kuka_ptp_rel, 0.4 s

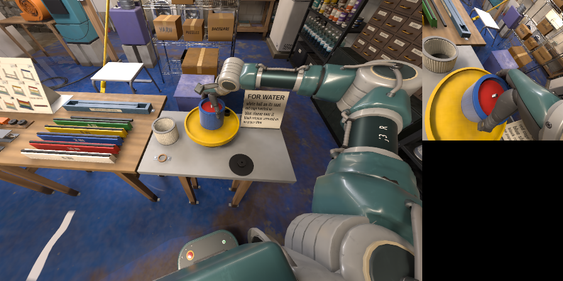R joints 102 55 -106 105 68 -55 49, 594 -176 189, 0 0 -100, 98 18 0, 96, tips 15 -17 120, 21 110 120, 4 109 124, -12 106 122, -28 102 103. Torso joints 646. Base. Camera 125 -27 599, 58 -18 -80, -31 -95 0

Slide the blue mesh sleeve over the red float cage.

PTP_REL {A1 -1.45, A2 -0.12, A3 -0.28, A4 -0.14, A5 -1.61, A6 1.03, A7 0.84}
GRIP(95.5)
